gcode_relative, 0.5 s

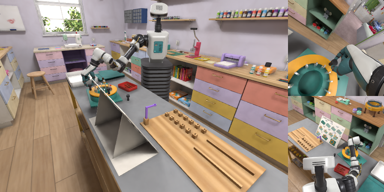R 548 -558 118, 2 3 -100, 47 -88 -2, 10, tips 15 30 124, 15 65 125, 6 45 63, -11 42 56, -22 42 51. Base. Camera 1486 -239 504, -89 7 -46, 7 100 1

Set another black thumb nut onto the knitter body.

G91 G1 X0.7 Y0.2 Z2.5 A-0.2 B-0.4 C-44.9 S0.0
